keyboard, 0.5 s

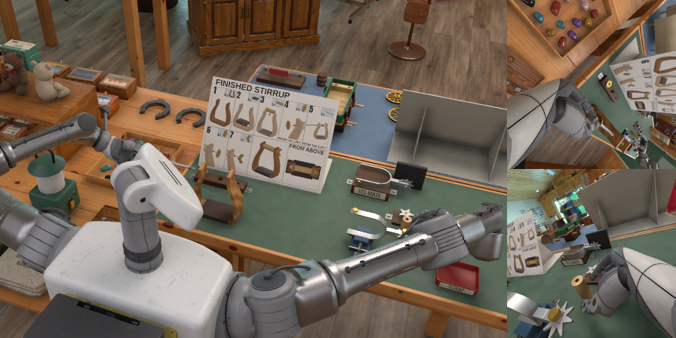R 491 1130 1144, -77 57 28, 35 0 94, 27, tips 14 21 134, 17 81 135, 7 47 80, -11 44 72. L -260 1028 1305, 96 1 -26, -8 -94 -34, 0, tips 17 -40 133, 18 -62 135, 7 -48 68, -11 -47 60. Base. Camera 1183, 2 63 78, 100 -3 0

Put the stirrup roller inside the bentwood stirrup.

R> a13 f10 w4 x1
